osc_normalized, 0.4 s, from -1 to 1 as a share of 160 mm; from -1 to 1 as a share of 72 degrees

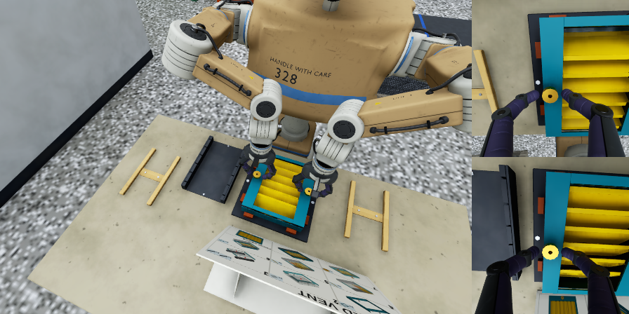R 323 -66 77, 0 0 -100, -1 100 0, 34, tips 0 -26 146, 0 25 146. L 325 106 78, 0 0 -100, 1 -100 0, 34, tips 0 26 146, 0 -25 147. Base. Camera 709 12 740, -53 -21 -82, -36 93 -1

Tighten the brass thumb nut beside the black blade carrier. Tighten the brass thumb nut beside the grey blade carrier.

[0.001, 0.000, 0.000, 0.000, 0.000, 0.712, 0.46, 0.000, 0.000, 0.000, 0.000, 0.000, 0.000, -0.002, 0.002, 0.000, -0.004, 0.002, 0.712, 0.46, 0.000, 0.000, 0.000, 0.000, 0.000, 0.000, 0.000, 0.000, 0.000]
